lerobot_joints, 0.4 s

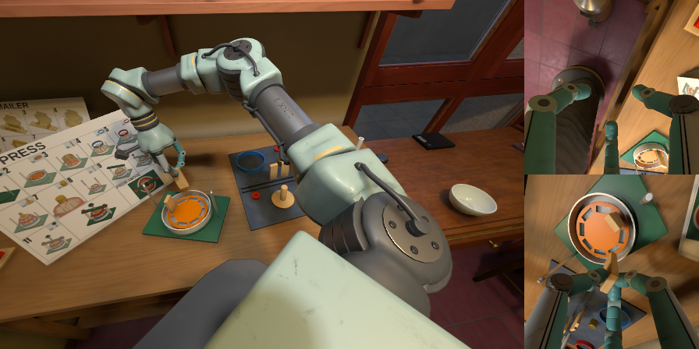R joints 105 26 -115 72 -99 107 -141, 553 -205 164, -21 -4 -98, 83 -54 -15, 5, tips 0 -14 145, 5 7 142, -5 7 142. L joints 96 54 -82 106 -128 126 19, 472 296 218, 0 0 -100, 98 18 0, 60, tips 0 38 147, 33 -19 147, -33 -19 146. Torso joints 370. Base. Head -49 46. Camera 79 -60 585, 45 -53 -72, -76 -65 0
{"right_j1.pos": 104.9, "right_j2.pos": 26.2, "right_j3.pos": -114.9, "right_j4.pos": 72.0, "right_j5.pos": -99.3, "right_j6.pos": 106.6, "right_j7.pos": -141.4, "right_grip.pos": 3, "right_thumb_x.pos": 0.0, "right_thumb_y.pos": -13.9, "right_thumb_z.pos": 144.9, "right_index_x.pos": 5.3, "right_index_y.pos": 7.0, "right_index_z.pos": 142.5, "right_middle_x.pos": -4.7, "right_middle_y.pos": 7.3, "right_middle_z.pos": 142.4, "left_j1.pos": 95.7, "left_j2.pos": 53.8, "left_j3.pos": -82.3, "left_j4.pos": 105.9, "left_j5.pos": -128.0, "left_j6.pos": 125.6, "left_j7.pos": 19.2, "left_grip.pos": 42, "left_thumb_x.pos": 0.0, "left_thumb_y.pos": 38.2, "left_thumb_z.pos": 146.8, "left_index_x.pos": 33.5, "left_index_y.pos": -19.2, "left_index_z.pos": 146.9, "left_middle_x.pos": -32.9, "left_middle_y.pos": -18.6, "left_middle_z.pos": 146.4, "t1.pos": 369.7, "forward.pos": 0.0, "left.pos": 0.0, "turn_left.pos": 0.0, "pan.pos": -49.1, "tilt.pos": 46.0}

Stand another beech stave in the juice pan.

{"right_j1.pos": 98.7, "right_j2.pos": 20.7, "right_j3.pos": -115.6, "right_j4.pos": 64.9, "right_j5.pos": -98.5, "right_j6.pos": 102.8, "right_j7.pos": -162.6, "right_grip.pos": 21, "right_thumb_x.pos": 0.0, "right_thumb_y.pos": 16.3, "right_thumb_z.pos": 124.2, "right_index_x.pos": -22.7, "right_index_y.pos": -13.2, "right_index_z.pos": 113.4, "right_middle_x.pos": 22.9, "right_middle_y.pos": -13.1, "right_middle_z.pos": 113.5, "left_j1.pos": 95.7, "left_j2.pos": 53.8, "left_j3.pos": -82.3, "left_j4.pos": 106.1, "left_j5.pos": -127.9, "left_j6.pos": 125.6, "left_j7.pos": 19.3, "left_grip.pos": 42, "left_thumb_x.pos": 0.0, "left_thumb_y.pos": 38.6, "left_thumb_z.pos": 146.9, "left_index_x.pos": 33.3, "left_index_y.pos": -19.2, "left_index_z.pos": 147.0, "left_middle_x.pos": -33.0, "left_middle_y.pos": -18.8, "left_middle_z.pos": 146.3, "t1.pos": 369.7, "forward.pos": 0.1, "left.pos": 0.1, "turn_left.pos": 0.0, "pan.pos": -49.0, "tilt.pos": 46.0}
